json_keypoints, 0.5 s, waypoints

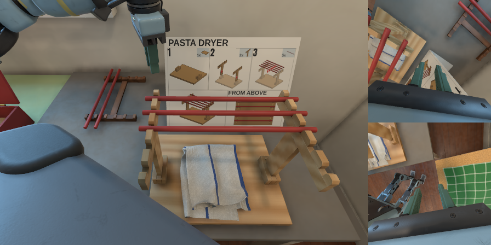R 402 -353 282, -1 21 -98, 51 -84 -19, 40. L 480 307 269, -1 0 -100, 61 79 -1, 26. Base. Head 31 50. Camera 185 40 511, 55 33 -77, 52 -86 0
{"right": {"points": [403.1, -378.0, 399.7, 386.7, -327.6, 287.9, 417.2, -378.0, 276.8]}, "left": {"points": [481.4, 307.6, 389.3, 493.9, 325.3, 269.1, 466.1, 289.1, 269.5]}, "base": [0.0, 0.0, 0.000], "head": [0.541, 0.874]}

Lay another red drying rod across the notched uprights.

{"right": {"points": [403.1, -377.9, 400.0, 386.7, -327.6, 288.2, 417.2, -378.0, 277.1]}, "left": {"points": [498.8, 446.9, 340.5, 500.9, 469.0, 220.3, 494.9, 423.7, 220.6]}, "base": [0.1, -0.1, 0.000]}
